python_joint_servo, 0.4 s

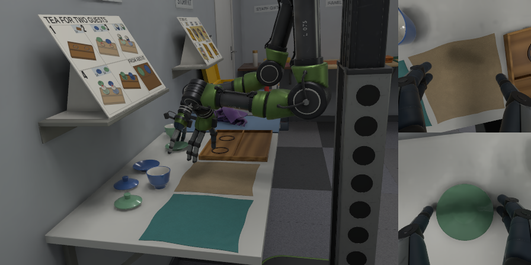R joints 2 9 74 43 -70 70, 587 -174 19, 34 -3 -94, -2 -100 2, 119, tips 0 -69 146, 12 67 147, -12 67 147. L joints -12 -11 108 41 -93 82, 394 77 88, 16 -6 -99, -35 -94 0, 119, tips 0 69 146, 12 -68 147, -12 -68 147. Torso joints 738. Base. Camera 93 1190 511, 26 -92 -29, -97 -25 -7
right.servo_j([0.042, 0.151, 1.285, 0.742, -1.218, 1.223])
right.gripper.move(0.119)
right.move_thumb(0.000, -0.069, 0.146)
right.move_index(0.012, 0.067, 0.147)
right.move_middle(-0.012, 0.067, 0.147)
left.servo_j([-0.209, -0.199, 1.890, 0.717, -1.623, 1.427])
left.gripper.move(0.119)
left.move_thumb(0.000, 0.069, 0.146)
left.move_index(0.012, -0.068, 0.147)
left.move_middle(-0.012, -0.068, 0.147)
torso.move(0.738)
base.move(0.000, 0.000, 0.000)

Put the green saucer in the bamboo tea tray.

right.servo_j([0.042, 0.150, 1.283, 0.743, -1.217, 1.223])
right.gripper.move(0.086)
right.move_thumb(0.000, -0.051, 0.145)
right.move_index(0.012, 0.048, 0.147)
right.move_middle(-0.012, 0.048, 0.147)
left.gripper.move(0.120)
left.move_index(0.012, -0.068, 0.146)
left.move_middle(-0.012, -0.068, 0.146)
